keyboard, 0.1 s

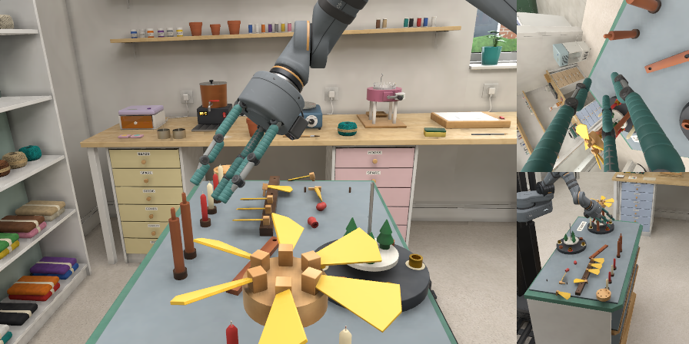R -78 226 577, -56 71 -43, 10 57 81, 47. Base. Camera 1256, -1 33 94, 100 4 0

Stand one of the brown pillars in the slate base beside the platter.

> a9 f16 w13 k2 e2 j1
